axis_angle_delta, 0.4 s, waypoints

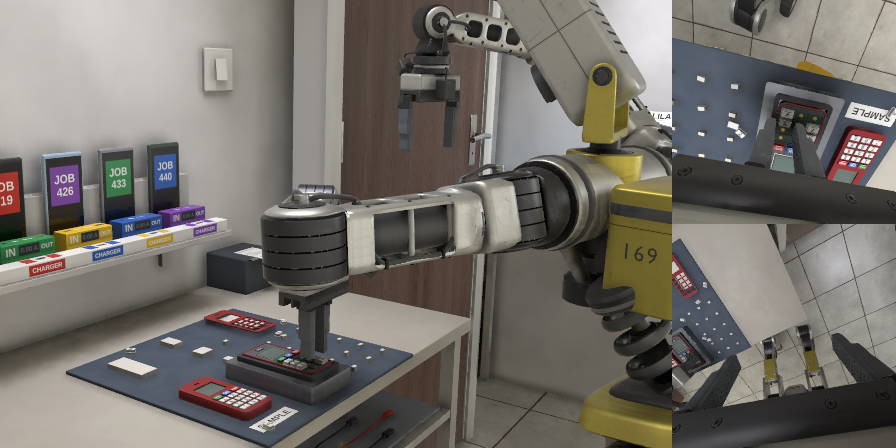R 401 -44 332, 0 0 -100, 0 -100 0, 110. L 298 316 62, 0 0 -100, -23 97 0, 21. Base. Camera -486 1020 466, 71 -67 -20, -68 -73 2

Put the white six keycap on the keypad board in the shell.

right position: 0.0 0.0 0.0
left position: 12.9 -5.6 0.8; rotation: 0.04 -0.02 1.00 9.8
